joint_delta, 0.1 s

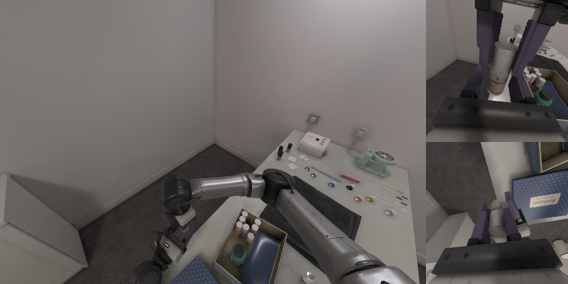R joints 67 31 -70 106 -107 102 154, 490 -110 229, 0 0 -100, -99 -11 0, 27. L joints 33 18 -61 96 87 -10 130, 492 -113 181, 37 -93 1, -93 -37 -1, 50. Torso joints 424. Base. Camera 230 -51 767, 64 -46 -61, -58 -81 0

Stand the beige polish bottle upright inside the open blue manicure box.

R500500500500501500500497 L498503500503497501502500
